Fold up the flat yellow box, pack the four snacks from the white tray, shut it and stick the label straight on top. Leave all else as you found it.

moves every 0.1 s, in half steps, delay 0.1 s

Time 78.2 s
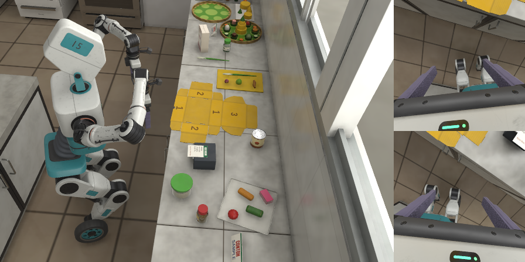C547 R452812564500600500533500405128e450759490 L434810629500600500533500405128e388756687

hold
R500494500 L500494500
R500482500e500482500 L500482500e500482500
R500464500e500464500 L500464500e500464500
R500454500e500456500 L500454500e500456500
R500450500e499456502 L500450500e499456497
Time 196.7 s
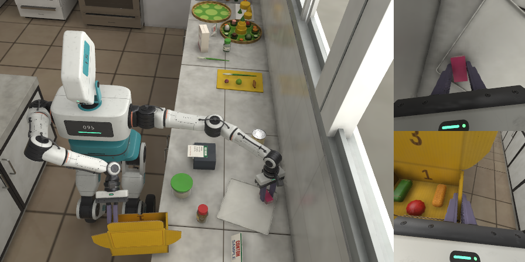C547 R431842422506560420400501493009e362764469 L603855478508599492409504458038e536784527

hold
hold
L500492500
L500448500
L496402499
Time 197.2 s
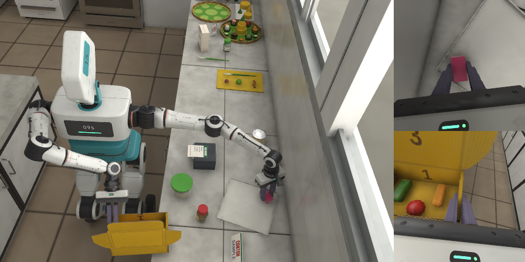C547 R431843422506560420400501493009e362764469 L603853478508599492409504458036e536783527

L482384495500502500500
L464392486500504500500
L436426474500504500500
L412460463500506500500
L398482458501508503500
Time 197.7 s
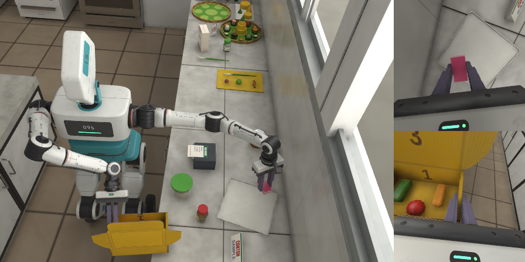C547 R431842422506560420400501493009e362764470 L592828474508599491408504461036e536781530

L390490453501510503500
L384496451501510503500
L384498451501508503500
L384498451499508504500
L382498450499510504500
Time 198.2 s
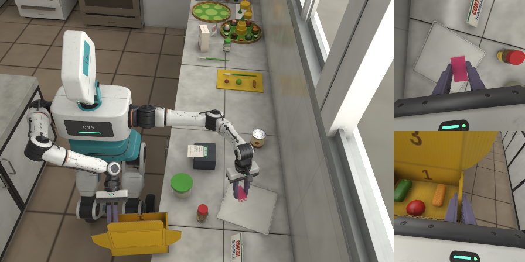C547 R431842422506560420400501493009e362764470 L563826461507599491405504468036e537784535

L384500451501510503500
L384502451501510503500
L384502451499510504500
Re500500500 L384500451499510504500e492474454
L385500452501510503500
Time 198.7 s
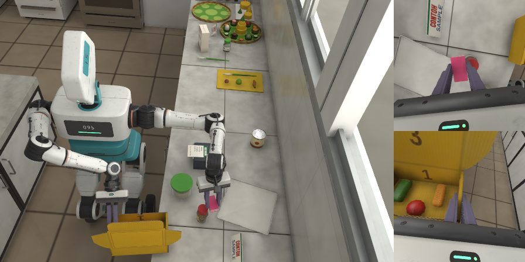C547 R431842422506560420400501493009e362764470 L531826447505599490403502477036e536781527

L388498452499508502500
L388504452501508503500
L386502451499510502500
L386504451499510502500e467470430
L388506452498508503500e461470428
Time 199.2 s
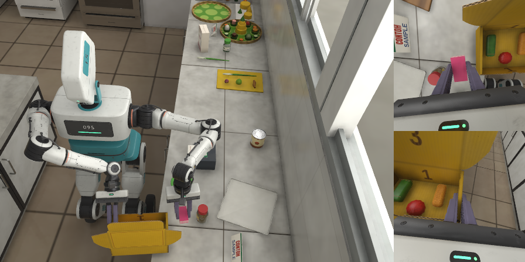C547 R431842422506560420400501493009e362763470 L500827434503599490401502485036e531773510

L391504451498508503500e455476427
L388506452499510502500e447482424
L388510452e438484423
L391512454e433488427
L420518466499502502500e450496449
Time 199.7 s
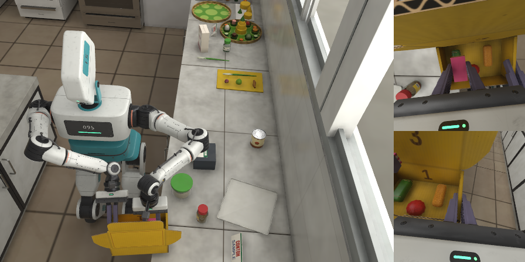C547 R431842422506560420400501493009e362763470 L470829421502599490400501492036e517767489

L456526480
L486520493
hold
L500500500
hold
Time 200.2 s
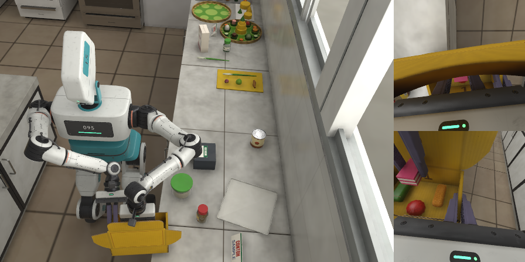C547 R431842422506560420400501493009e362764470 L461833417501599489400500492036e509767481

L500502500
L502536501
L502580501
L500584500
L500560500
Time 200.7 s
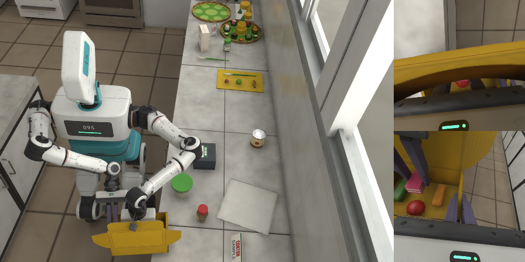C547 R431842422506560420400501493009e362764470 L461845417501599490400500492036e510771480

L500536500
L500522500500500500513
L500510500e498496499
L500502500
hold
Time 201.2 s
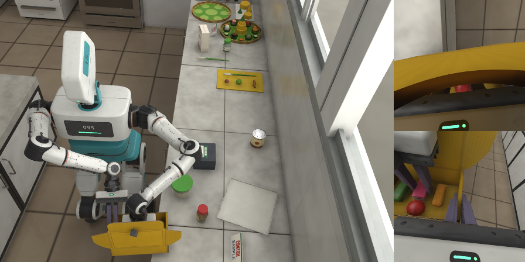C547 R431842422506560420400501493009e362764470 L461852417501599489400500492044e510774479

L500498500
L500470500
L502432501
L503412507
L505408511
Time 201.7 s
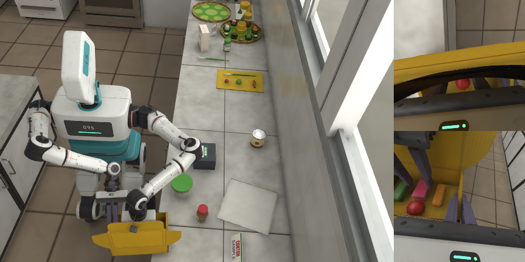C547 R431843422506560420400501493009e362764470 L461842417501599489400500492049e510772480

L508410513e504462515
L512414515
L508444513
L503480507
L500498500
